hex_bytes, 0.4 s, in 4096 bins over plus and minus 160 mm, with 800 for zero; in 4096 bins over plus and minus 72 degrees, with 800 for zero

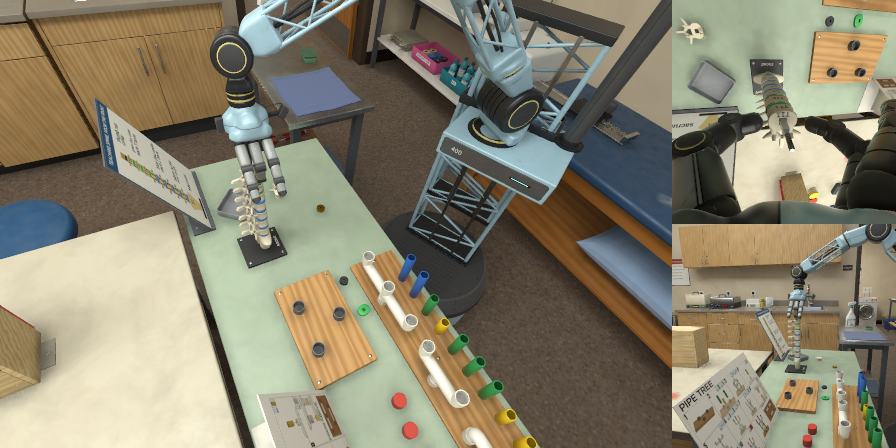R -155 601 636, 8 98 -17, 42 -19 -89, 52, tips 0 -39 161, 30 123 159, 0 37 163, -30 123 158. Base. Camera 934, 6 78 62, 100 -8 0

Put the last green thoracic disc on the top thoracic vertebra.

82E8D15548047F6845B808008427DB80080F7FD8007B87D88008047F4800800800
